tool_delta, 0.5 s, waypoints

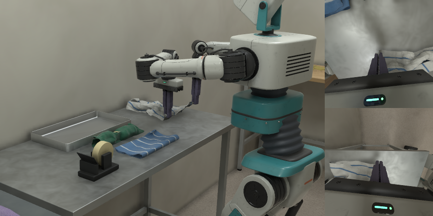R 174 573 2095, -2 100 -2, 75 0 -66, 2. L 43 593 1935, 2 100 3, -78 0 63, 4. Base. Camera 1446, 1 28 96, 100 -3 0

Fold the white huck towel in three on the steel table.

R498504433510500500501 L498505431490500507496 B500500500
